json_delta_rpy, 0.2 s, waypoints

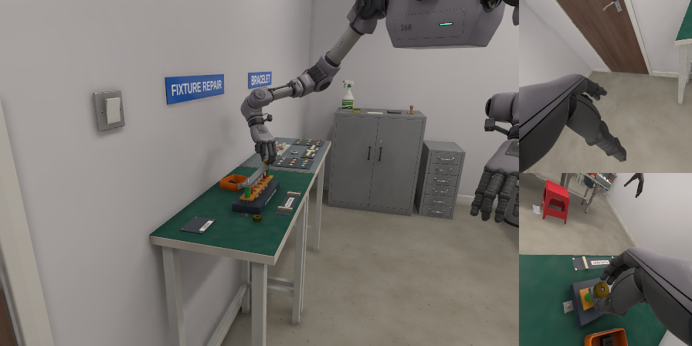R 336 -437 121, -1 0 -100, 17 99 0, 36, tips 15 21 125, 23 72 125, 5 72 125, -11 40 66, -27 38 60. L 381 348 206, 0 0 -100, -100 0 0, 96, tips 15 12 123, 26 -105 124, 5 -106 125, -16 -106 122, -40 -102 103. Base. Camera 1158 558 476, -59 -75 -30, -79 62 1

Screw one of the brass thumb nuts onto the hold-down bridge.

{"right": {"position": {"x": -3.9, "y": -1.6, "z": 0.1}, "rotation": {"roll": 0.0, "pitch": -0.1, "yaw": 0.0}, "thumb": {"thumb_x": 0.2, "thumb_y": 0.3, "thumb_z": 0.0}, "index": {"index_x": 0.4, "index_y": -0.6, "index_z": 0.0}, "middle": {"middle_x": 0.0, "middle_y": 0.1, "middle_z": 0.2}, "ring": {"ring_x": 0.0, "ring_y": 0.0, "ring_z": 0.1}, "little": {"little_x": -0.3, "little_y": -0.1, "little_z": 0.1}}, "left": {"position": {"x": 0.2, "y": 0.1, "z": 0.1}, "rotation": {"roll": 0.1, "pitch": 0.0, "yaw": 0.0}}, "base": {"forward": 0.0, "left": -0.1, "turn_left": 0.0}}
